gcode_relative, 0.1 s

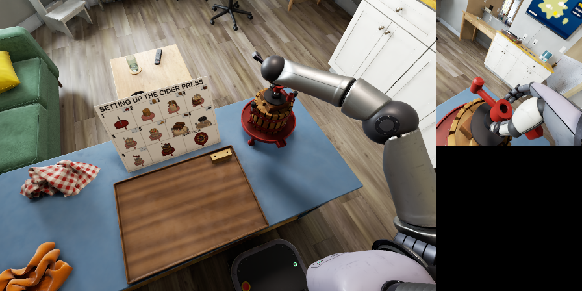R 660 -152 285, 29 -3 -96, 7 -100 6, 50, tips 13 8 105, 20 70 106, 6 70 105, -8 34 55. Base. Camera 202 254 850, 46 -17 -87, -35 -94 0

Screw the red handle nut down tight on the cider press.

G91 G1 X0.4 Y0.0 Z11.2 A0.0 B0.0 C0.0 S50.3
